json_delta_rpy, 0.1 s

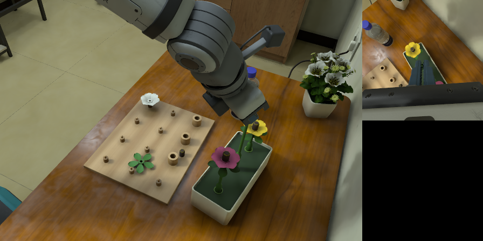R 677 443 225, 24 49 -84, 89 -45 -1, 4. Camera 803 25 631, -38 58 -72, 81 58 4

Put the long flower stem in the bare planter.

{"arm": {"position": {"x": 0.4, "y": -0.1, "z": -4.5}, "grip": 0.00}}
